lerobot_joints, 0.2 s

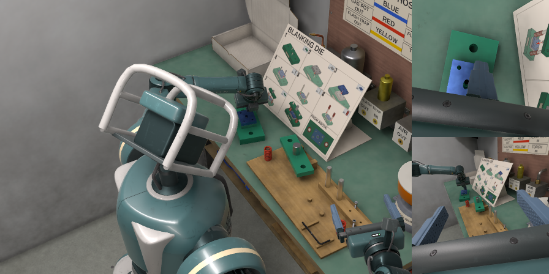R joints 24 19 18 123 -83 88 -35, 413 -168 337, 32 95 -7, 94 -31 11, 110. L joints 66 69 -77 82 -127 80 95, 485 563 68, 12 48 -87, 97 -23 1, 0. Torso joints 360. Base. Camera -130 -765 1275, 23 70 -67, 92 -39 -9
{"right_j1.pos": 24.4, "right_j2.pos": 18.7, "right_j3.pos": 17.7, "right_j4.pos": 122.8, "right_j5.pos": -82.9, "right_j6.pos": 88.3, "right_j7.pos": -34.7, "right_grip.pos": 100, "left_j1.pos": 65.7, "left_j2.pos": 68.8, "left_j3.pos": -77.1, "left_j4.pos": 81.9, "left_j5.pos": -127.2, "left_j6.pos": 79.8, "left_j7.pos": 95.0, "left_grip.pos": 0, "t1.pos": 360.5, "forward.pos": 0.0, "left.pos": 0.0, "turn_left.pos": 0.0}

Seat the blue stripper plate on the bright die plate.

{"right_j1.pos": 24.9, "right_j2.pos": 18.6, "right_j3.pos": 16.9, "right_j4.pos": 122.6, "right_j5.pos": -83.5, "right_j6.pos": 88.1, "right_j7.pos": -34.5, "right_grip.pos": 100, "left_j1.pos": 64.0, "left_j2.pos": 67.0, "left_j3.pos": -77.9, "left_j4.pos": 78.5, "left_j5.pos": -126.2, "left_j6.pos": 77.9, "left_j7.pos": 94.0, "left_grip.pos": 0, "t1.pos": 359.3, "forward.pos": 0.0, "left.pos": 0.0, "turn_left.pos": 0.0}
